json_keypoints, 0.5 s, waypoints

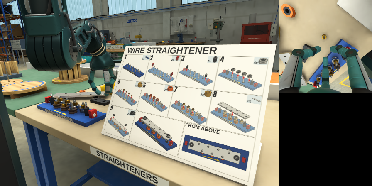R 220 303 87, 0 0 -100, -81 -59 -1, 33, tips 0 -25 152, 21 12 152, -22 13 153. Base. Camera 134 -462 295, 28 92 -28, 95 -30 -5
{"arm": {"points": [219.3, 302.7, 206.8, 241.0, 318.8, 87.0, 198.6, 287.6, 86.7], "thumb": [0.0, -24.5, 152.1], "index": [21.1, 12.2, 152.3], "middle": [-21.7, 12.5, 152.6]}, "base": [0.0, 0.0, 0.000]}

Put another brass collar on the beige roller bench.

{"arm": {"points": [64.5, 340.0, 208.9, 86.0, 355.4, 88.9, 42.4, 324.9, 88.9], "thumb": [0.0, -24.7, 152.1], "index": [21.5, 12.4, 152.3], "middle": [-22.3, 13.4, 152.5]}, "base": [-0.1, 0.0, 0.000]}
